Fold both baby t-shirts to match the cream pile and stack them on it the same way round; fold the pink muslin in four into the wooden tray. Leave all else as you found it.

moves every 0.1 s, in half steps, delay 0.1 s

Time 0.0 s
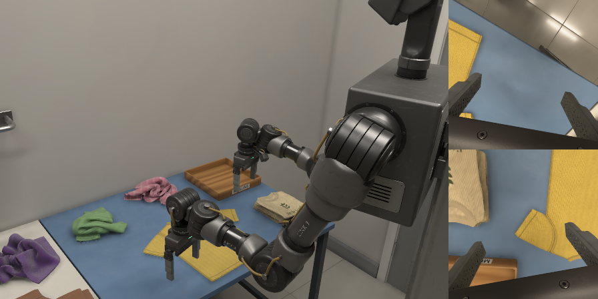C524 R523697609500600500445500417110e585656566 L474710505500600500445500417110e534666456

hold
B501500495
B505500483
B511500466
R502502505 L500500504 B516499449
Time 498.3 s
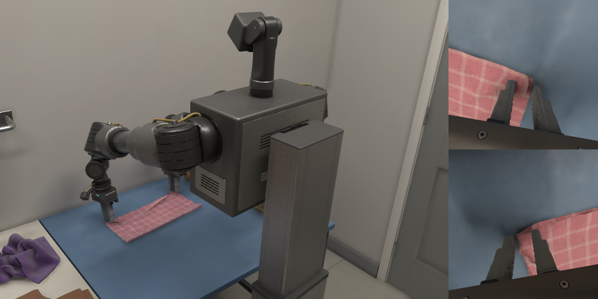C524 R452732653500600492572494430024e501630637 L397733597513599494429514569024e409631552

R484496523512500511500 L481494524512500511500
R485492515511500510500 L485492519512500508500
R493482505510502507500 L493482510510500507500
R497470494506500505500 L498468499508502506500
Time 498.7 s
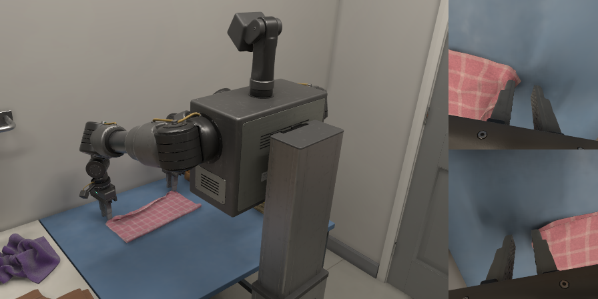C524 R449731658493600500571505430024e504628640 L394732601507600502429503570024e405629548

R501454485504500505500 L503452495508506506500
R502446479504500505500 L505446491506508505500
R502448479 L505446494504508505500
R502460483502500501500 L505458494504506502500
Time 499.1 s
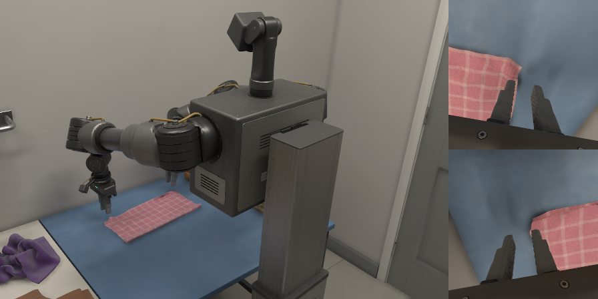C524 R449722654490599504571510430024e509620647 L394722600502600507431497573024e397621542

R500476491 L504476497502504501500
R502492496
hold
L500500500
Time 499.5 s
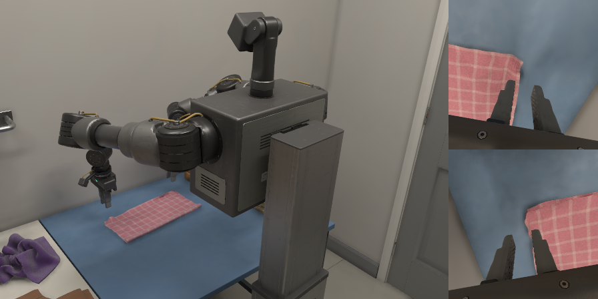C524 R449717653490599505571510430024e509618648 L394718599501600508433495574024e396619540

hold
R505498496500504500500 L507496504500504500500
R513494489499510502500 L516492513502512501500
R520490483501516503500 L528488524502520501500
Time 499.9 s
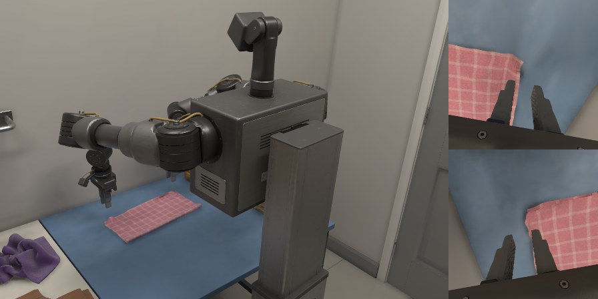C524 R449717652490599505570510429024e511618649 L395717600502600508435495575024e396619541

R526488480501520503500 L534484531504526502500
R530486477499524502500 L541482535503528504500
R533484474499526502500 L542480537504532505500
R534484473499526502500e527490518 L545480539504534505500e524478533
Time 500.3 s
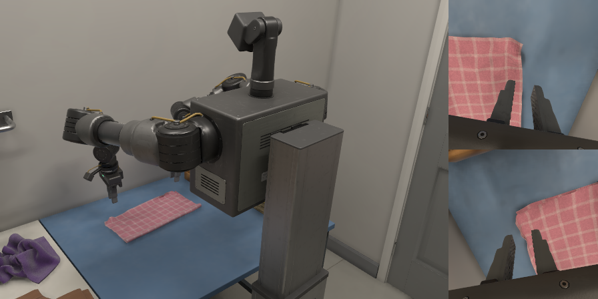C524 R455715648489599506558512420024e516617653 L402714606502600510449493586024e400616546

R535484471500528504500 L548480543505536503500
R535486471498530504500 L550482544504536505500
R536488474498528504500 L550484544504534505500
R533490474498526504508 L550486544504534505508
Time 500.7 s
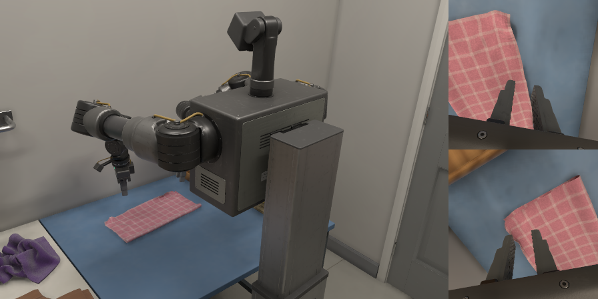C524 R462712642488599508541513410024e522616656 L412711615501599512472488595024e406613553

R530492477499526502500 L550490542503532504500
R527496478499526502500 L550494542503532504500
R526500480500524504500 L550498544504532505500
R526500480500524504500 L552500547505534503500
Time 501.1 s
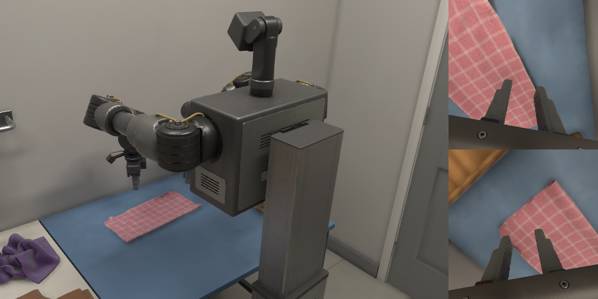C524 R468710638487599510524513404032e525617658 L422709623502599514495486599032e414612560

R526500480498522504500 L555500551505534503500
R525500482498522504500 L558498553504534505500
R525502482498524504500 L560500554506534505500
R524500483500524504500e509502505 L560500554506534505500
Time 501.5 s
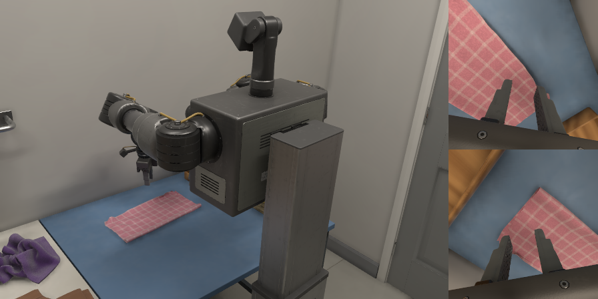C524 R473710634486598512508513401032e528619659 L433709633503599517519483597032e425613568

R523500482497522505500e509498505 L559500551507532504500
R520500483498520504500e507502504 L554498548505530503500
R519500485498518504500 L548498543505526503500
R515498488500514504500 L542498537504522505500
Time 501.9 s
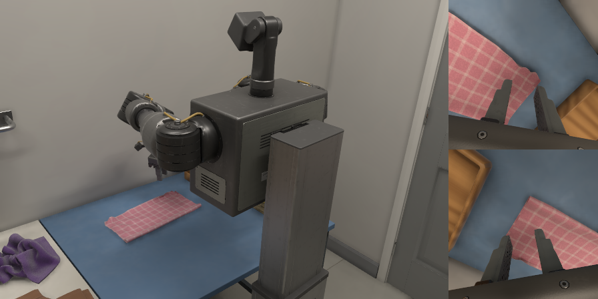C524 R477710631485598513492512401032e529620659 L444709644505598520540480589032e438614574

R514500491499512502500e501494503 L533500528504518505500
R508500493500508500500e492490498 L523500521504512502500
R505500496500504500500e496492500 L509500509502506501500
hold
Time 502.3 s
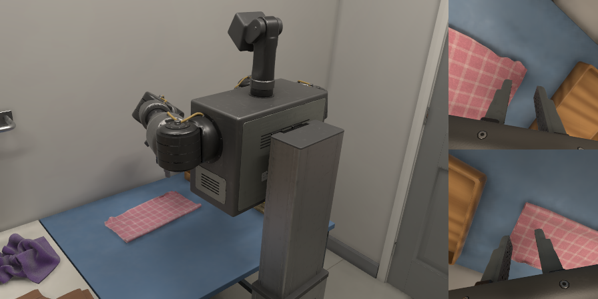C524 R480710629484598514484511402032e529619660 L450709649505598522550479584032e445616576

hold
hold
hold
R498500499 L498500499 B500500499
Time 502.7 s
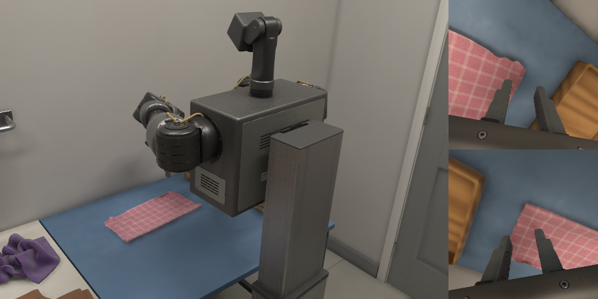C524 R480710629484598514484511402032e529619660 L450709649505597522550479584032e445616576

R496500498 L497500496 B500500498
L497500496 B501500496
R497500496 L497500496500498500500 B501500494
R496500495500498500500 L496500495 B501500491
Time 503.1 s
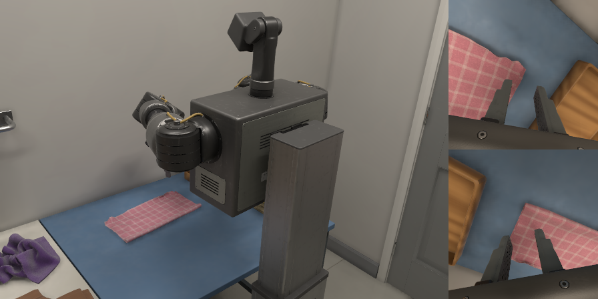C524 R480710629484598514484511402032e530619660 L451709649505597522551479583032e444615577

R494500495 L493500492 B501500490
R490498493500496500500 L488498489500498500500 B501500489
R488500489500496500500 L484500487500496500500 B501500487
R486500488500496500500 L481500485500496500500 B502500486
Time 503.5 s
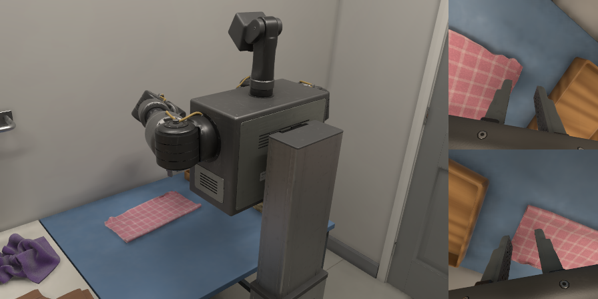C524 R481710630484598514483511402032e532619659 L452709650505597522552479583032e442614579

R484500487500496500500 L480500483498494499500 B502500485
R481500488500494500500 L478500482500494500500 B502500483
R480500487500494500500 L477500479500494500500 B502500481
R479498485500494500500 L474500476500494500500 B502500480
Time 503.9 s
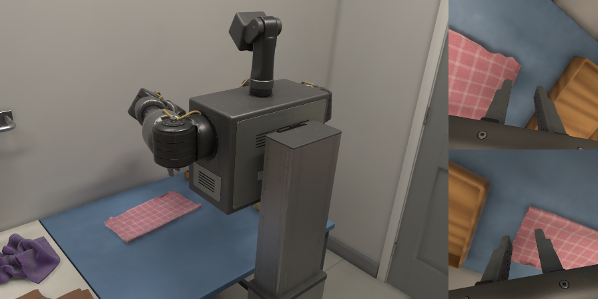C524 R483711630484598514482511402032e535619658 L454709651505597522553479582032e438613582

R475498483500492500500 L470498475500492500500 B502500480
R473500482500492500500 L466500474500492500500 B503500479
R472500481500492500500 L465500473500492500500 B503500478
R470500480500492500500 L465500473498492499500 B503500476
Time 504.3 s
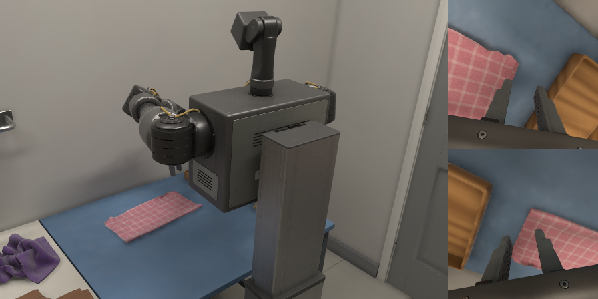C524 R484710631485598514481511403032e537620656 L455709651505597522553479582032e432612585

R470500480500490500500 L463500472500492500500 B503500475
R468500479500490500500 L464498470500492500500 B503500475
R466500478500490500500e467496485 L460500468500490500500 B503500475
R465500477500490500500e465496484 L457500469500490500500 B503500475
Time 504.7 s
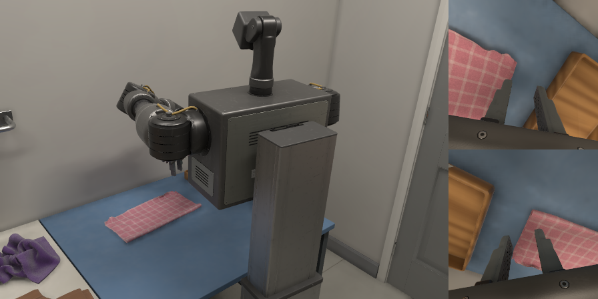C524 R484711631485598514480511403032e540620654 L456709652506598521554479581032e427611590

R465498477500490500500e465496484 L457500466500490500500 B503500475
R463500476500490500500 L457500466500490500500 B503500474
R464498479501490503500 L458500467498490499500 B503500474
R465500477499490502500 L457500466498490499500 B503500474
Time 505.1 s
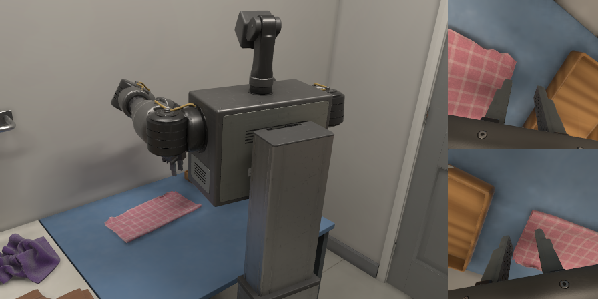C524 R484711631485598514480511403032e543620651 L456709652506597522554479581032e422610594

R465500477500490500500 L457500466500490500500 B503500474
R463500476500490500500 L454500467500490500500 B503500475
R463500476500490500500 L454500467500490500500 B503500475
R465500477500490500500 L456500468500490500500 B503500476
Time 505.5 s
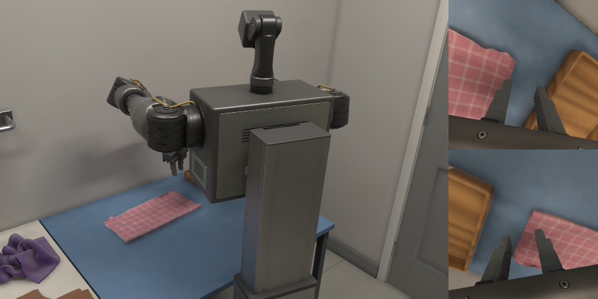C524 R485711631485598514480511403032e545621648 L456709653506598521554479581032e417609598

R466500478500490500500 L458500467500490500500 B503500477
R465500480500490500500 L459500470500490500500 B502500478
R465500480500490500500 L459498470500490500500 B502500478
R467498481500490500500 L461498471500490500500 B502500479
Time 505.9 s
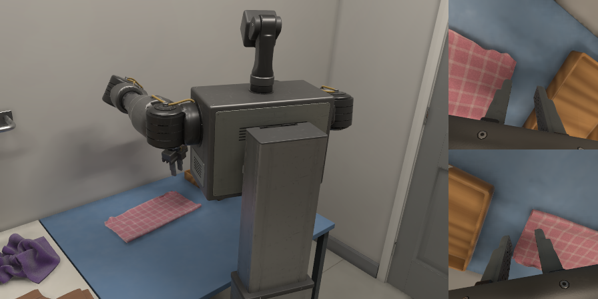C524 R484711631485598514480511403032e546621645 L456709652506597522554479581032e413609602

R470498480500492500500e471494487 L463500472500492500500 B503500481
R471500483500492500500e471494487 L464500474500492500500 B503500482
R471500483500492500500 L465500475498492499500 B502500483
R472500484500492500500 L469500477499492502500 B502500484
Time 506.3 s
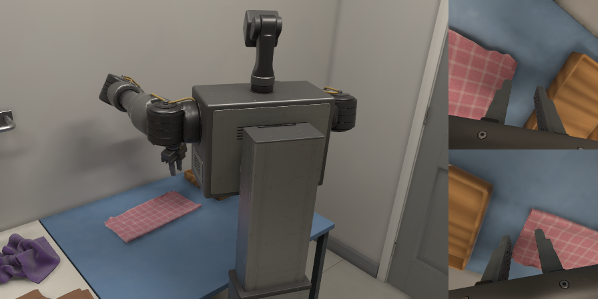C524 R484711631485598514481511403032e546620642 L455709652506597522554478582032e410608604

R474498484502494501500 L472500476499492502500 B502500485
R478498486502494501500 L473500477500494500500e474490484 B501500487
R480500487500494500500 L473500482500494500500e477492484 B501500489
R481500488500494500500 L475500483500494500500 B501500491
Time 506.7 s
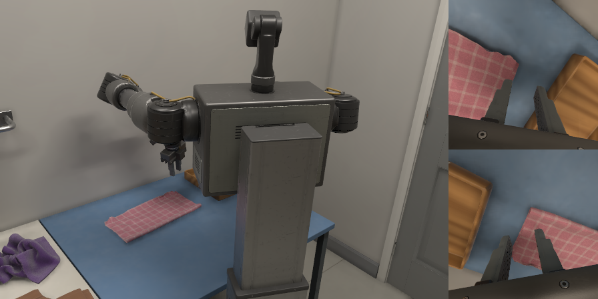C524 R483711630485598515481512402032e546621640 L454709651506597522553479582032e408608606

R480498490 L480498487 B501500493
R487504491500496500500 L483504485498496499500 B501500494
R489498494 L487498491 B501500496
R491498495499496502500 L490498493500498500500 B500500497
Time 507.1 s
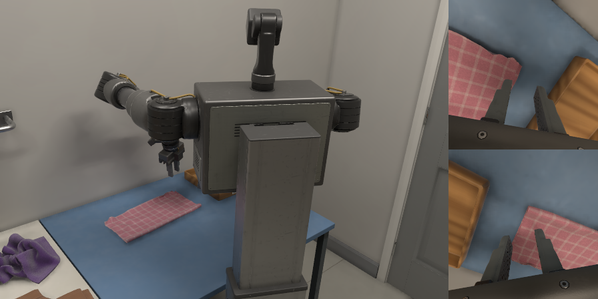C524 R481711630485598514482512402032e545620638 L452709650506598521552479583032e406607607

R493500496 L492500494500498500500
R496500495500498500500 L492500494
R496500495 L494500495500498500500
hold
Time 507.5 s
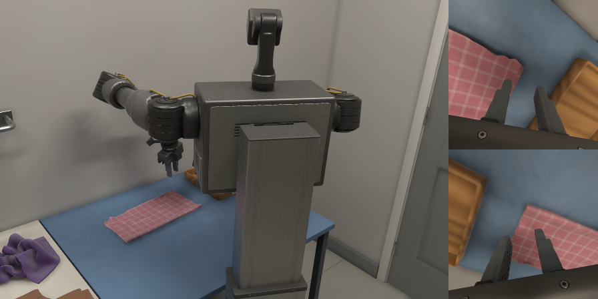C524 R480710629484598514484511402032e545621638 L451709649505598521551479583032e405607606

R499500502
hold
hold
L500498500
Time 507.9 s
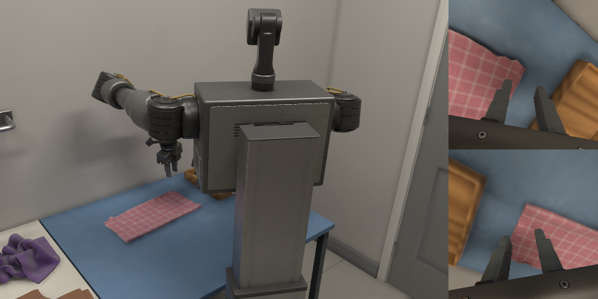C524 R480711629484598514484511402032e545621638 L451709649505598521551479584032e404607606

hold
hold
hold
R500506500e500506500 L500506500e500506500
R500522500e500522500 L500520500e500522500
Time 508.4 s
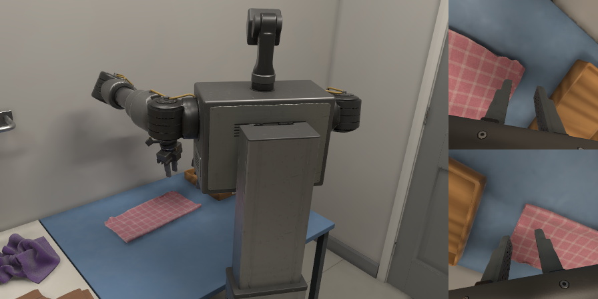C524 R480711629484598514484511402032e544621638 L451709649505598521551479584032e404608606

R501538498e500538500 L501538498e500538500
R500548500e500546500 L500548500e500548500
R500544500e500546500 L500546500e500546500
R500534500e500536500 L500534500e500536500
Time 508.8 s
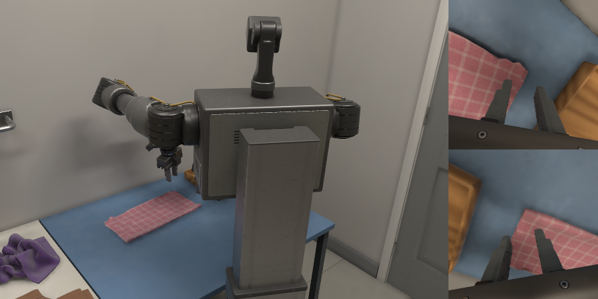C524 R480719629484598514484511402032e544629638 L451717649505598521551479584032e404616606

hold
hold
hold
L500502500
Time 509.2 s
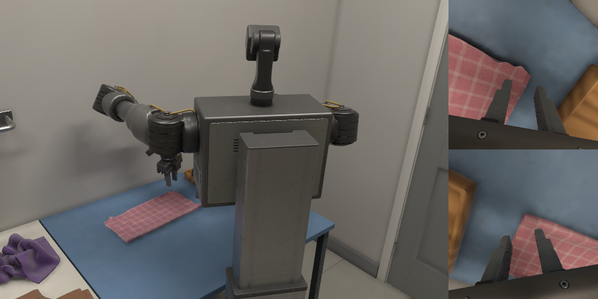C524 R480721629484598514484511402032e544631638 L451720649505598521551479584032e404618606

hold
hold
R500502500497508501500 L502502501497502501500
R498504499497516501500 L504504500495506504500
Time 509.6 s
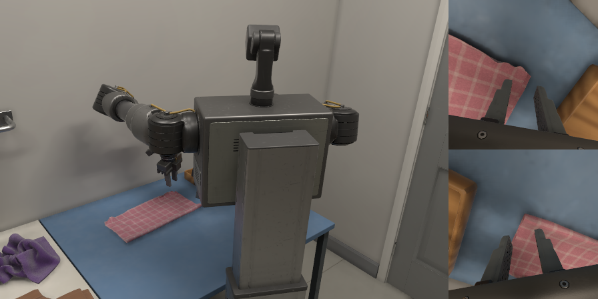C524 R480721629484598514483511402032e545632638 L451720649505598521551479584032e405618606

R498506499496524503500 L507508504493510505500
R496506498495530502500 L507508504490510506500
R497506501494534503500 L506510505487512507500
R496506500494534503500 L506510505489512508500
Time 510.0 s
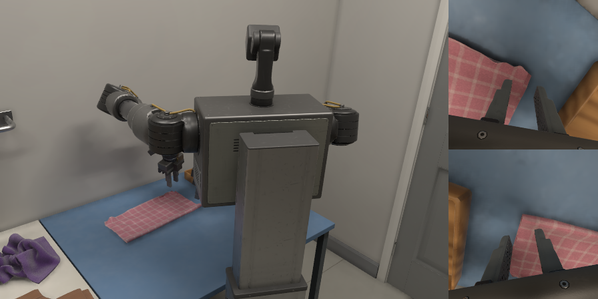C524 R479723629485598513466508406032e544634637 L452721650503599515557486581032e410618609

R496506498494536503500 L507510504489514508500
R496508498495536502500 L507510504487512507500
R496506498495532502500 L507508504488512505500
R496506500495530502500 L507508504491510504500
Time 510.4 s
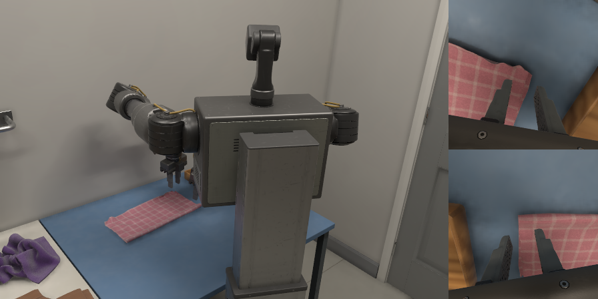C524 R479724629487598513444503417032e543638635 L453723651499600507564495577032e417619613

R496504498496524503500 L504506502493508505500
R496504498497518501500 L504506502494506503500
R500500500500510500500 L502502501496504503500
R500500500500504500500
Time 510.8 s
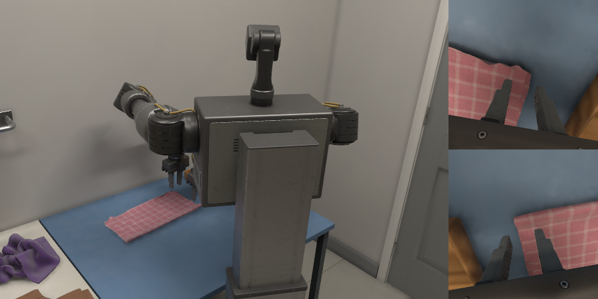C524 R478725629488598512432500427032e542639634 L454725651497600502568501573032e421620615

hold
hold
hold
R502508501498500499500 L499510502498500499500
R500518500496500495500 L499520502
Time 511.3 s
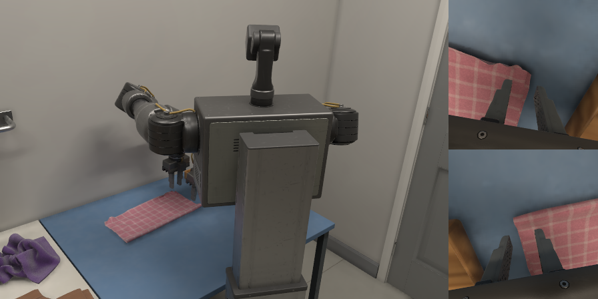C524 R478725629488599512431500427032e542640634 L454725651496600502569501573032e421620615

R500528500492500494500 L497528501497500496500
R499530502492500494500 L496530503497500496500
R500526500494500495500 L495528502496500498500
R498520499496500495500 L499522502496500498500
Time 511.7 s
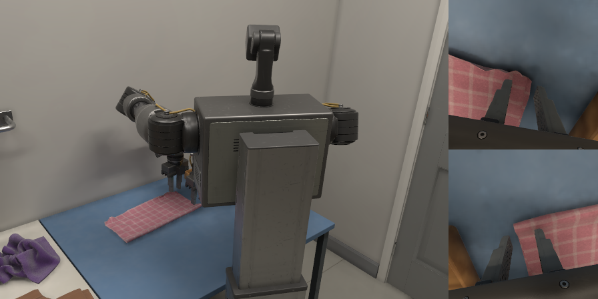C524 R478731629492599507431500427032e540642632 L453731652498600499569502573032e422624616

R500512500496500498500 L500512500
hold
hold
hold
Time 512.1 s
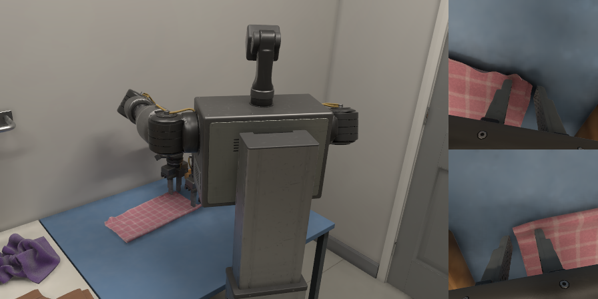C524 R478732629493600505431499427032e539643631 L453733652499600498569502573032e423626616

R500500500
R500502500 L502502501
R500504500 L502506501
R500506500 L501508498
R500506500 L498506499
R500506500 L500506500
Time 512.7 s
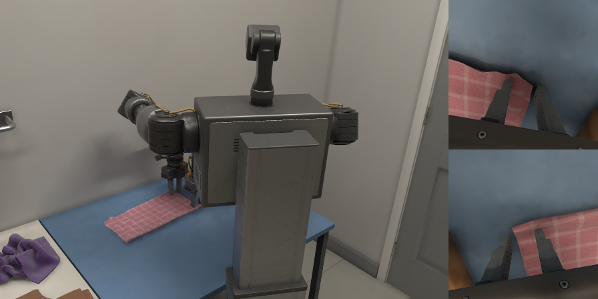C524 R478733629493600505431499428032e539644631 L453734652499600498569502573032e423627616

R500506500 L500506500
R500506500 L501506498
R500506500 L500506500
R500504500 L500506500
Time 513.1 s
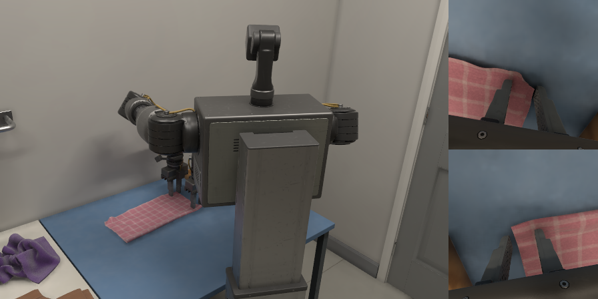C524 R478735629493600505431499427032e539645630 L453735652499600498569502573032e424627616

R498504499500500500496 L501506498500500500496
R498506499 L499506497
R496506498500500500492 L497506496500500500492
R497506496 L496506495
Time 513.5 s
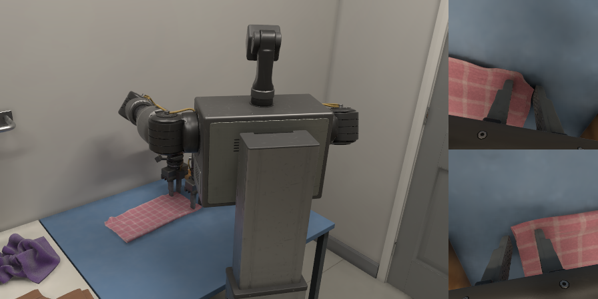C524 R477735629493600505431499427025e538645630 L453735652498600498569502573024e423628616

R497506496501500498495 L495506497501500498496
R496506495 L495506497
R495506497500500500495 L495506497500500500496
R496506495 L496506495
